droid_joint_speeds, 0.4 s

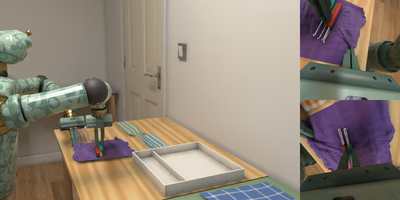R joints 120 9 -107 93 -104 89 -28, 509 5 44, -1 0 -100, 99 -14 -1, 12. L joints 104 58 -103 131 -101 51 -35, 418 99 24, 0 -61 -79, -100 -1 1, 2. Torso joints 168. Base. Camera 189 -1307 521, 39 90 -21, 92 -40 -1

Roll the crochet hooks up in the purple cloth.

[-0.01, -0.01, 0.00, 0.01, -0.01, -0.01, 0.00, 0.91, 0.00, 0.00, 0.00, 0.00, 0.00, 0.00, 0.00, 0.96, 0.000, 0.000, 0.000, 0.000]
